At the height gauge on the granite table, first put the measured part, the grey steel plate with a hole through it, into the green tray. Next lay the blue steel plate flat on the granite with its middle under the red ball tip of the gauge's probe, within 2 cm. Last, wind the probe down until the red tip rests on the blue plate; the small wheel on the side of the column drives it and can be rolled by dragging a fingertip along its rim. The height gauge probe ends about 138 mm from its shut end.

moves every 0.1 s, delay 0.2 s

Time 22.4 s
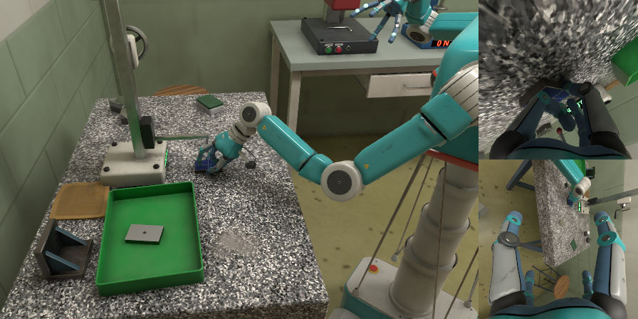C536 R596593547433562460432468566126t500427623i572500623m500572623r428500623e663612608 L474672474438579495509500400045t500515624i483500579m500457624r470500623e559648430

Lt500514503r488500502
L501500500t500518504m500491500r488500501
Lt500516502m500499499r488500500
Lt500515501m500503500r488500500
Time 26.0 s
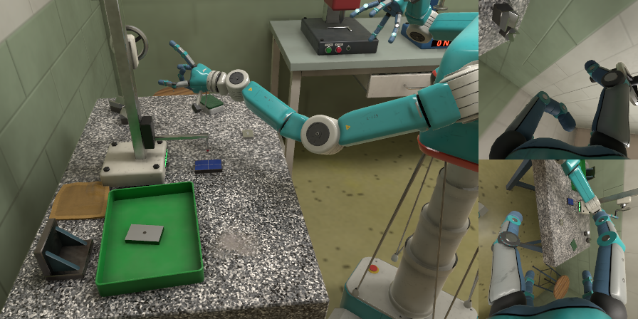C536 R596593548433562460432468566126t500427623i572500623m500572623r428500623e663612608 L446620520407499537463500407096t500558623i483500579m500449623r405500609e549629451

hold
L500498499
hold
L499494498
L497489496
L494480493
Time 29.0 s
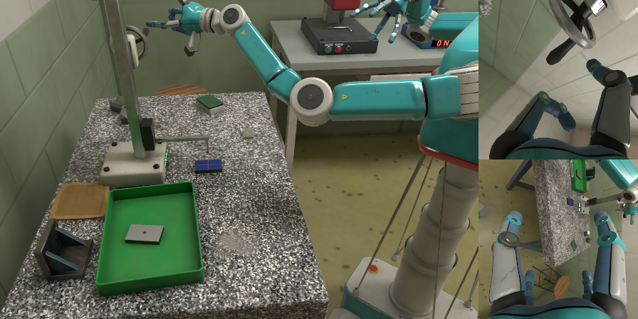C536 R596593547433562460432468566126t500427623i572500623m500572623r428500623e663612608 L448585516407503537463500407097t500559623i483500579m500449623r405500609e539612444

L479543497501499502500
L464529497501500502500
L467510498
L484491499
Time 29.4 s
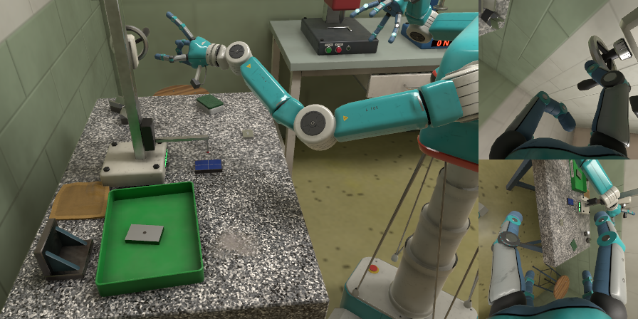C536 R596593547433562460432468566126t500427623i572500623m500572623r428500623e663612608 L443603515407500537463500407096t500558623i483500579m500449623r405500609e542618447

L501478499
L512478499
L515474500499500500500t500503500
L513469500t500508499
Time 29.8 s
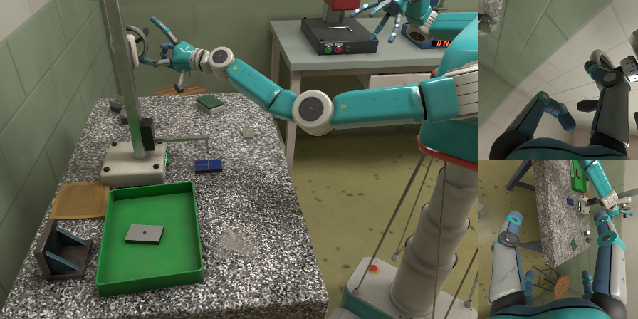C536 R596593548433562460432468566126t500427623i572500623m500572623r428500623e663612608 L438601515407500537463501407094t500556624i483500579m500449623r405500609e541615448

L507468498498501500500t500512498
L500471496t500516497
L494474495499500499500t500517496
L490476494t500519495
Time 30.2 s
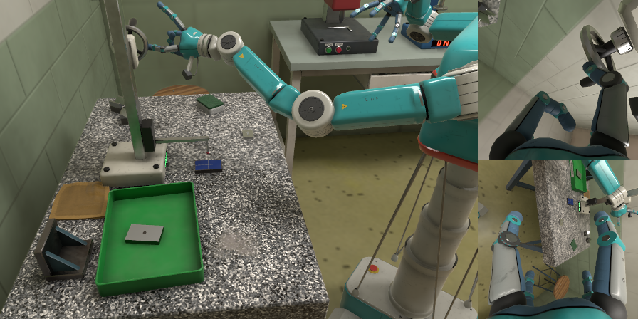C536 R596593548433562460432468566126t500427623i572500623m500572623r428500623e663612608 L442589516407501538462501407094t500556624i483500579m500449623r405500609e539610447

L485479493498499499500t500519494
L480483492498499498500t500519494
L481483491t500517495
L489482492t500513496
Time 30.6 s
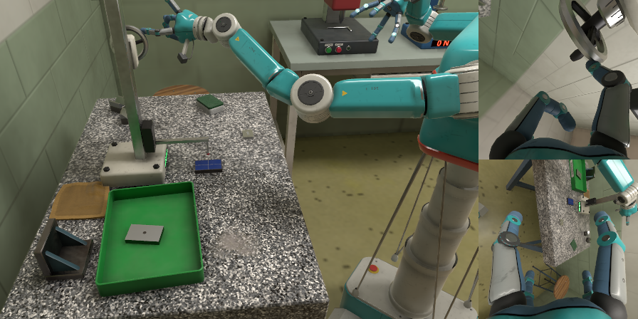C536 R596593548433562460432468566126t500427623i572500623m500572623r428500623e663612608 L438580517408503538462500408099t500561623i483500579m500449623r405500609e538599451

L505485497t500496501
L525495501t500486504
L536506502500500501500t500485504
L533522500501500502500
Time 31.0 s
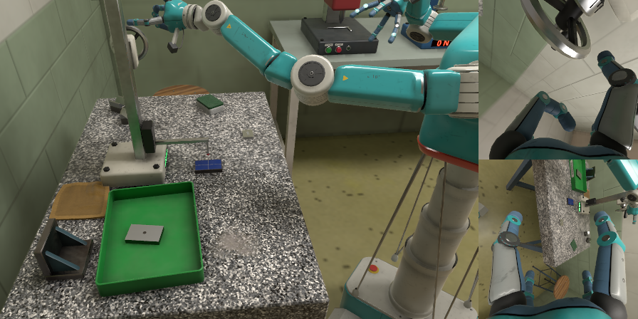C536 R596593548433562460432468566126t500427623i572500623m500572623r428500623e663612608 L436574515407505537463500407109t500571620i483500579m500449623r405500609e538598449

L526539500501500502500t500495501
L513550501501500502500
L497553499501500502500
L479543498501500502500
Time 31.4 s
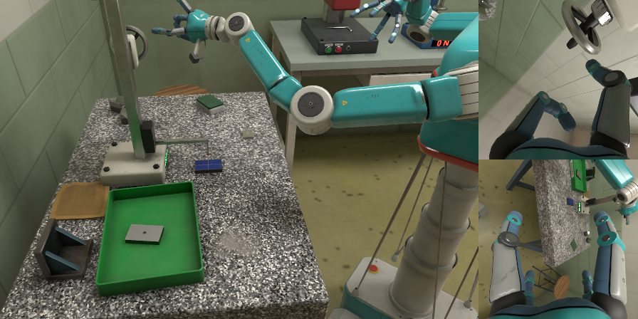C536 R596593547433562460432468566126t500427623i572500623m500572623r428500623e663612608 L449588516407502537463500407097t500559623i483500579m500449623r405500609e540615442

L464529497501499502500
L468516498501500502500
L486506499
L498499499
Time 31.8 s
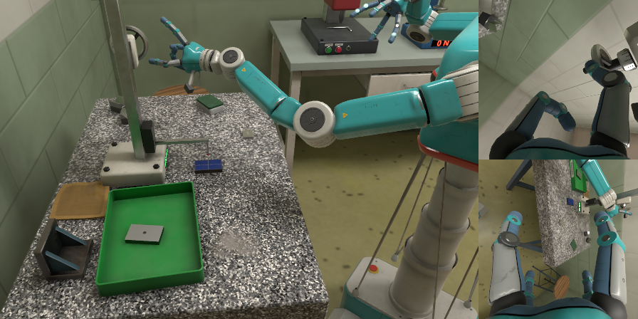C536 R596593548433562460432468566126t500427623i572500623m500572623r428500623e663612608 L437606515407498537463500407096t500558623i483500579m500449623r405500609e542616449

hold
L501498499
hold
L501497499
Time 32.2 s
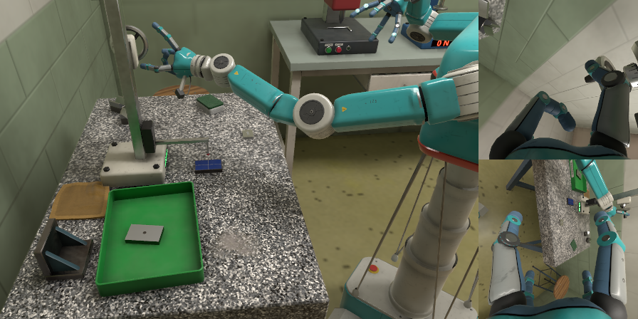C536 R596593547433562460432468566126t500427623i572500623m500572623r428500623e663612608 L436606515407498537463500407096t500558623i483500579m500449623r405500609e542616450

L500488499
L500478499500500499500
L508475500
L516473501499500499500
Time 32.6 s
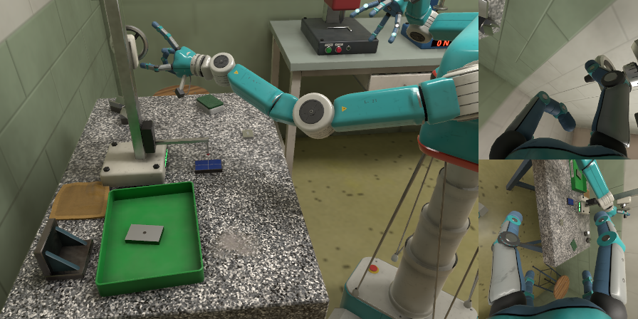C536 R596593548433562460432468566126t500427623i572500623m500572623r428500623e663612608 L436602515407499537463500407096t500558623i483500579m500449623r405500609e541613449

L516464501t500503500
L510459500498502502500t500505501
L497459499497502501500t500504501
L486470499497502499500t500505501
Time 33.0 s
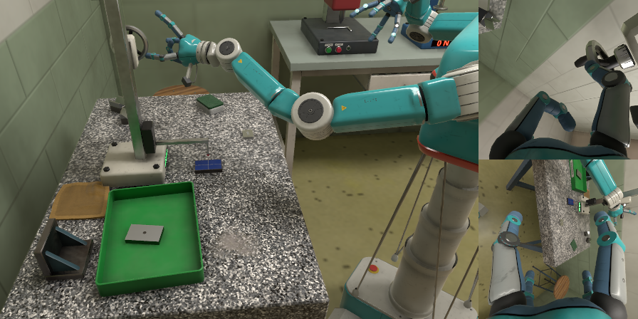C536 R597593547432562460432468566126t500427623i572500623m500572623r428500623e663612608 L443591515407501536464502407096t500558623i483500579m500449623r405500609e540612446

L479478497498502499500t500507499
L476482497499502498500t500509498
L483483497t500509497
L496482498t500507497
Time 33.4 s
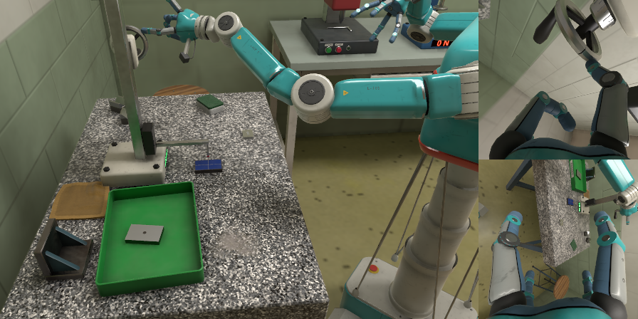C536 R596593547432562460432468566126t500427623i572500623m500572623r428500623e663612608 L438579515407503536464500407098t500560624i483500579m500449623r405500609e538598450

L517490500t500497500
L535503502500500501500t500491501
L535521500500500502500t500491502
L527537500501500502500t500494501
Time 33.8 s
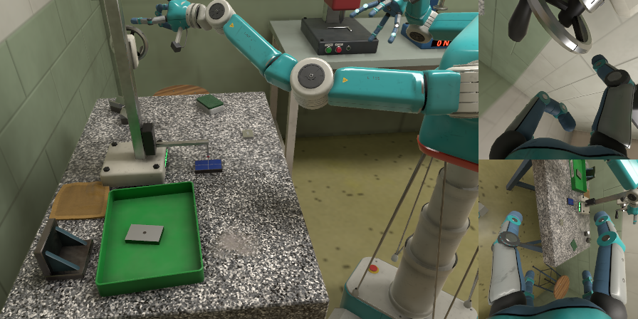C536 R596593547433562460432468566126t500427623i572500623m500572623r428500623e663612608 L442576516407504537463500407102t500564622i483500579m500449623r405500609e537601446

L514548500501500502500
L499551500501500502500
L482544498501500502500
L466531497501500502500
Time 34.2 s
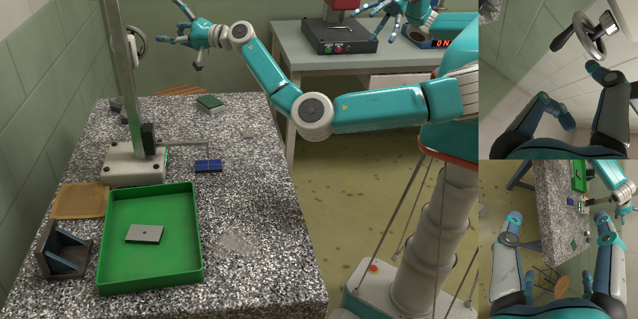C536 R596593547433562460432468566126t500427623i572500623m500572623r428500623e663612608 L448596516407501537463500407096t500558623i483500579m500449623r405500609e541617441

L465514497501500502500
L481494499
L498479499
L511474499500500499500
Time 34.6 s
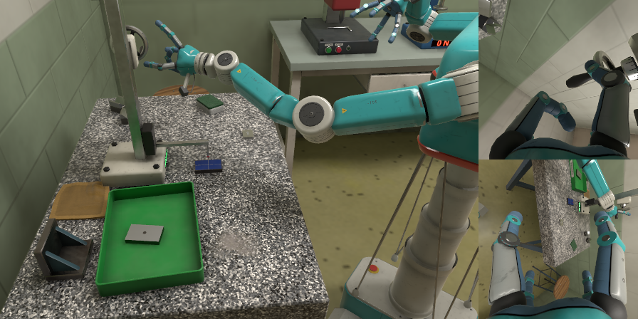C536 R596593548433562460432468566126t500427623i572500623m500572623r428500623e663612608 L436604515407499537463500407096t500558623i483500579m500449623r405500609e541614449

L517471500499500499500t500502500
L514465499498500500500t500508500
L506463498498500500500t500510499
L496467497498500499500t500513498
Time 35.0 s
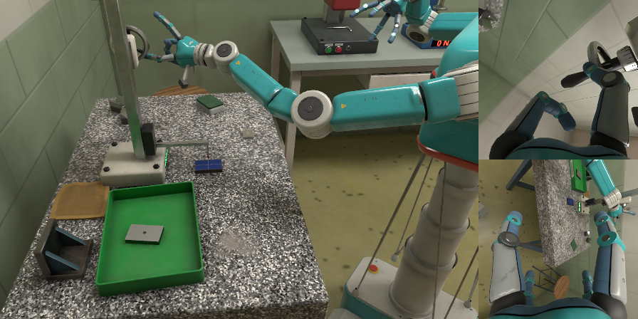C536 R596593548433562460432468566126t500427623i572500623m500572623r428500623e663612608 L441593516407501537463501407092t500555624i483500579m500449623r405500609e539611445

L488471496498500499500t500516496
L481475494498500499500t500518495
L480479493499500498500t500519495
L487480493
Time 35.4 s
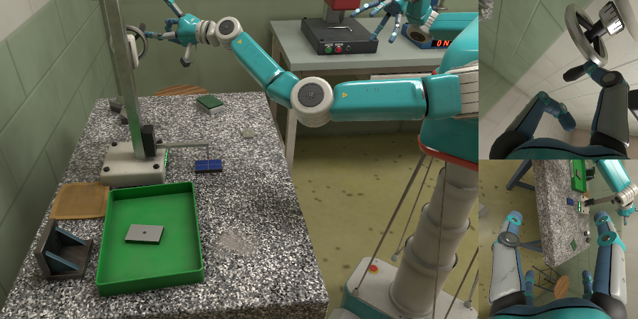C536 R596593548432562460432468566126t500427623i572500623m500572623r428500623e663612608 L438580516407503537463500407098t500560623i483500579m500449623r405500609e538600449

L502483497t500504499
L523494501t500489503
L537508502500500501500t500485504
L534526500501500502500t500488503
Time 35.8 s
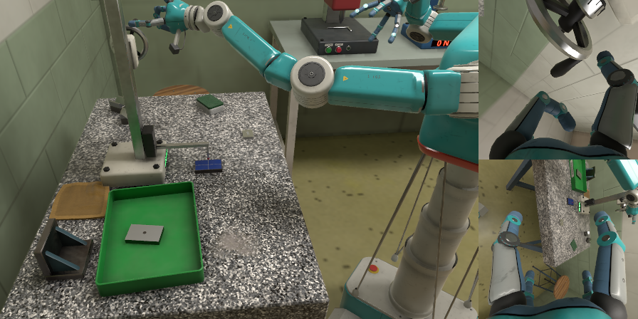C536 R596593548433562460432468566126t500427623i572500623m500572623r428500623e663612608 L439575515407504537463500407109t500571621i483500579m500449623r405500609e537597448

L524541500501500502500t500493501
L509550501501500502500
L494550499501500502500
L477540498501500502500
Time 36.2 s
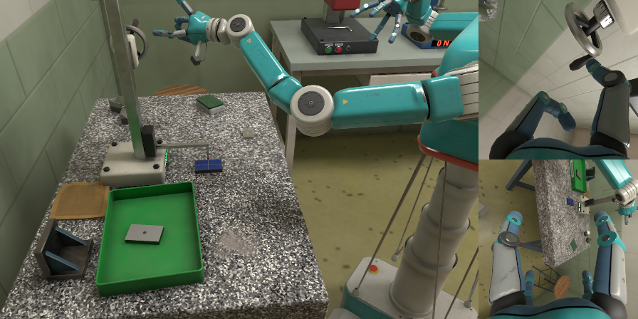C536 R596593548433562460432468566126t500427623i572500623m500572623r428500623e663612608 L449592516407501537463500407096t500558623i483500579m500449623r405500609e539614441

L463526497501500502500
L470514498
L488506499
hold
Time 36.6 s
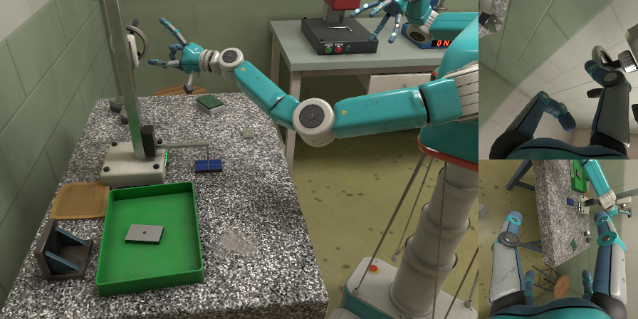C536 R596593548433562460432468566126t500427623i572500623m500572623r428500623e663612608 L437606515407499537463500407096t500558623i483500579m500449623r405500609e541615448

L501497498
hold
hold
hold
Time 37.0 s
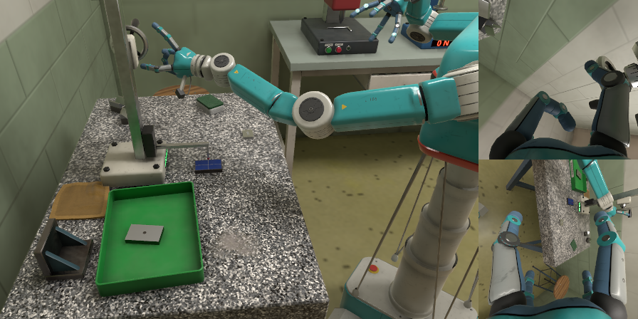C536 R596593547433562460432468566126t500427623i572500623m500572623r428500623e663612608 L436606515407499537463500407096t500558623i483500579m500449623r405500609e541615449

L501497499
hold
hold
L501496499
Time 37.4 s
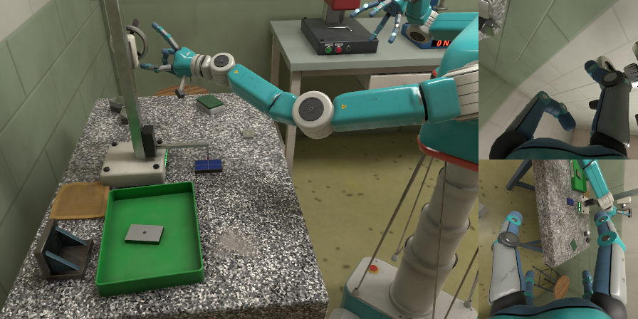C536 R596593547433562460432468566126t500427623i572500623m500572623r428500623e663612608 L436606515407499537463500407096t500558623i483500579m500449623r405500609e541614449

L500488499
L501479499
L508476500
L516473501499500500500t500502500
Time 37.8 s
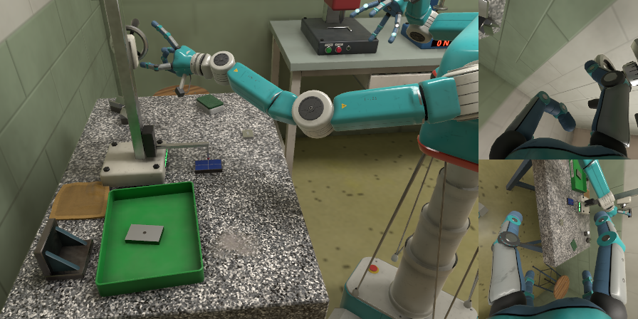C536 R596593548433562460432468566126t500427623i572500623m500572623r428500623e663612608 L436602515407499537463500407095t500558623i483500579m500449623r405500609e540612448

L515465500498501500500t500505500
L509460500t500506500
L498461499498502502500t500506500
L490472497497501499500t500509499
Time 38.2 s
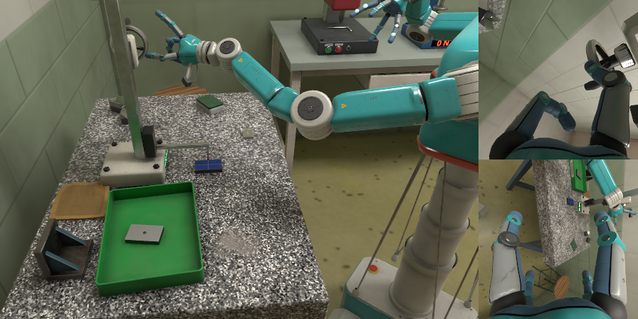C536 R596593547433562460432468566126t500427623i572500623m500572623r428500623e663612608 L442593516407502536464502407093t500555623i483500579m500449623r405500609e539609445

L484475495t500511498
L482477494499500499500t500513497
L488478495t500516496
L498480496499500499500t500516495
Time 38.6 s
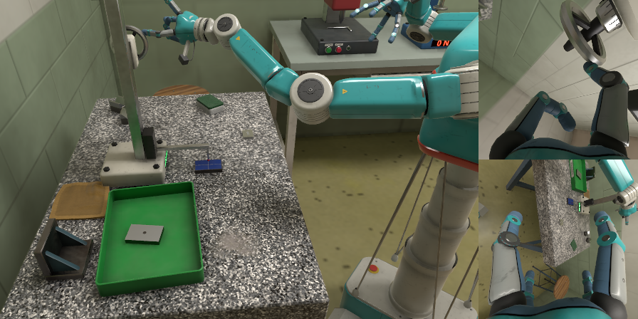C536 R596593548433562460432468566126t500427623i572500623m500572623r428500623e663612608 L438581516407503537463500407095t500557624i483500579m500449623r405500609e538598448

L519492500t500501500
L537508502500500501500t500490502
L534527500501500502500t500487503
L523542499502500502500t500491502
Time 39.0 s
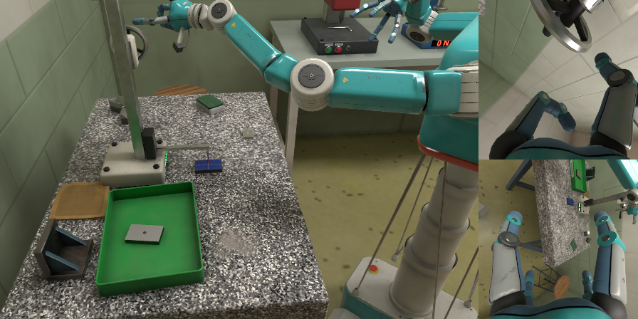C536 R596593548433562460432468566126t500427623i572500623m500572623r428500623e663612608 L442576516407505537463500407108t500570621i483500579m500449623r405500609e537601444

L507550500501500502500t500495501
L492549500501500502500
L475538498501500502500
L463526497501500502500
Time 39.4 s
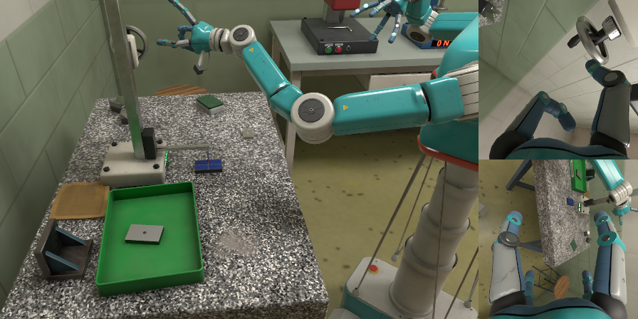C536 R596593548433562460432468566126t500427623i572500623m500572623r428500623e663612608 L447598516407501537463500407096t500558623i483500579m500449623r405500609e540616440

L471506498
L488487499
L504475498
L515474499499500499500t500501500
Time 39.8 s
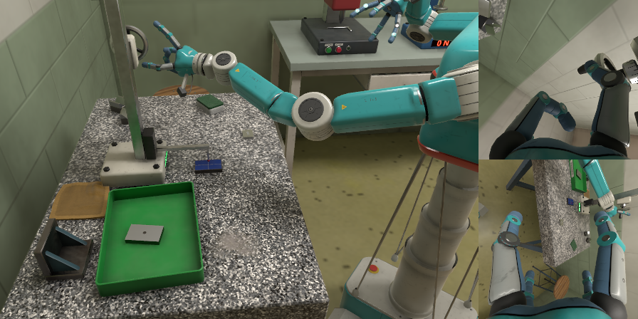C536 R596593548433562460432468566126t500427623i572500623m500572623r428500623e663612608 L436604515407499537463500407096t500558623i483500579m500449623r405500609e540612448

L516465500t500506500
L511462498498500500500t500511499
L502469497498500499500t500515497
L494470496498500499500t500518496
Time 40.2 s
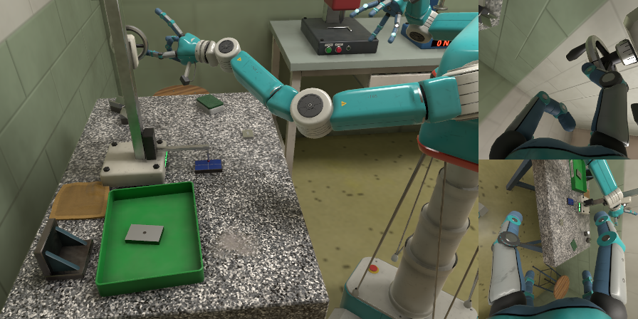C536 R596593548433562460432468566126t500427623i572500623m500572623r428500623e663612608 L442591516407501537463501407093t500556624i483500579m500449623r405500609e539609444

L491475495t500519495
L492482494499499499500t500519494
L493488493t500518494
L494490492t500515495
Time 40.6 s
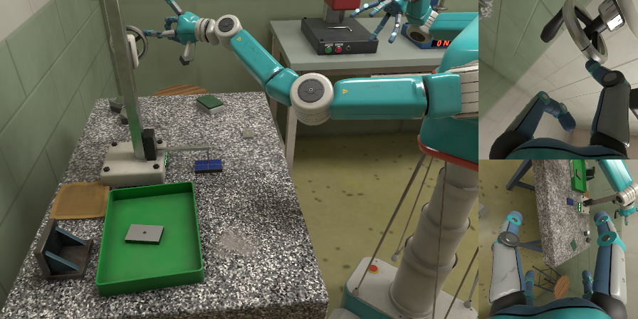C536 R596593548433562460432468566126t500427623i572500623m500572623r428500623e663612608 L440582517407503538462500407099t500561623i483500579m500449623r405500609e537601446

L495492493499500499500t500510497
L500492499t500490503
L506491501t500484504
L509491500t500486504
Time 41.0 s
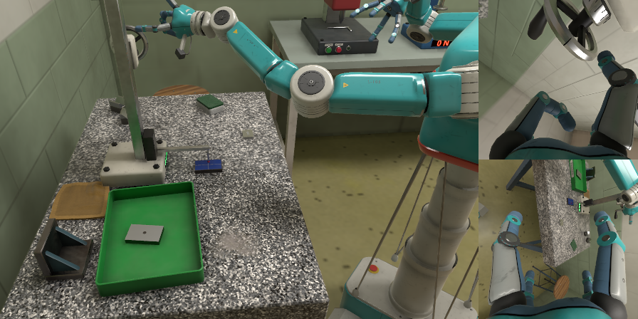C536 R596593547433562460432468566126t500427623i572500623m500572623r428500623e663612608 L438578515407504537463500407111t500573620i483500579m500449623r405500609e537597447

L506494498t500492502
L503496499
hold
hold
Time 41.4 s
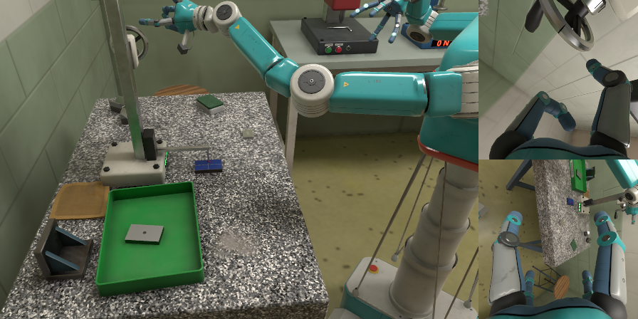C536 R596593547433562460432468566126t500427623i572500623m500572623r428500623e663612608 L440576515407504537463500407097t500559623i483500579m500449623r405500609e537597445

L506497497t500496500i503500507m500499500r504500504
L513496494t500502500i533500538m500491500r532500515
L520494490t500512500i576500545m500483500r526500514
L526493488t500514500i579500534m500480499r516500509
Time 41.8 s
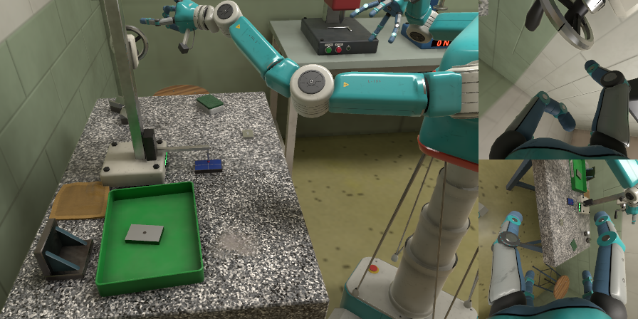C536 R596593548433562460432468566126t500427623i572500623m500572623r428500623e663612608 L442575515407504537463500407095t500557623i484500583m500448623r407500610e537599443

L528493487i563500510m500486499
L527493488t500505500i534500497r499500501
L521494491t500504499
L513495494
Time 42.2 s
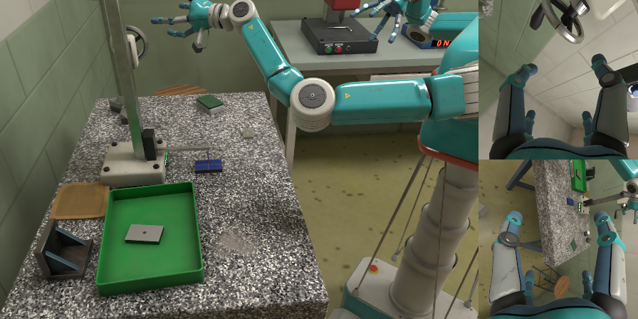C536 R596593547433562460432468566126t500427623i572500623m500572623r428500623e663612608 L453573510407504537463500407126t500570623i562500626m500428623r427500623e536603433

L506497497t500501500i502500499
L502498499t500499500
hold
hold
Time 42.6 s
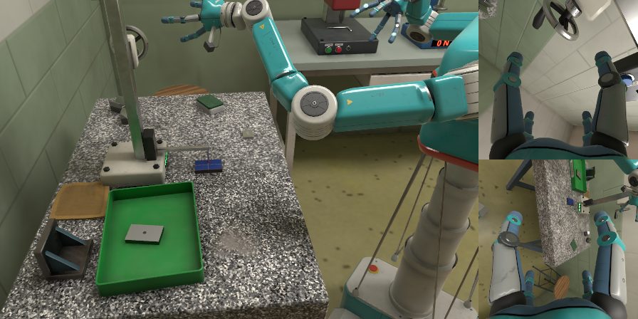C536 R596593547433562460432468566126t500427623i572500623m500572623r428500623e663612608 L458572508407504537463500407126t500573623i572500624m500427623r427500623e536603431

hold
hold
hold
hold
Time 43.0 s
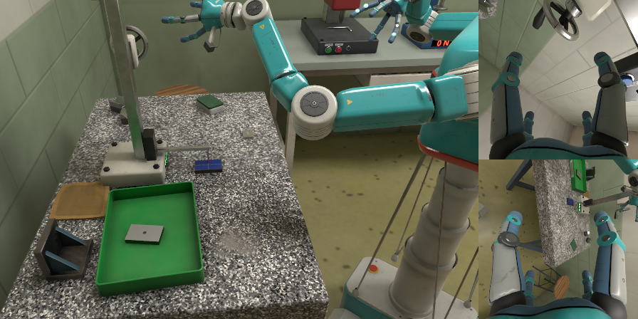C536 R596593547433562460432468566126t500427623i572500623m500572623r428500623e663612608 L458572508407504537463500407126t500572623i572500623m500427623r427500623e536603431

hold
hold
hold
hold
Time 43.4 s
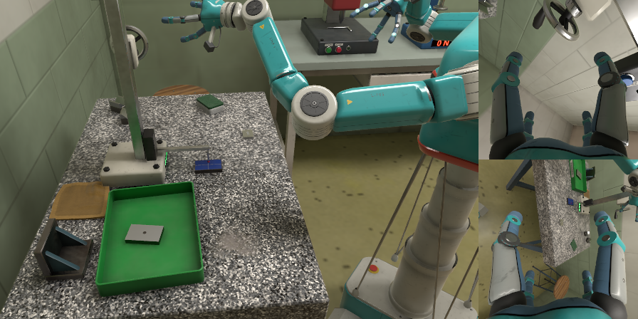C536 R596593547433562460432468566126t500427623i572500623m500572623r428500623e663612608 L458572508407504537463500407126t500572623i572500623m500427623r427500623e536603431

done
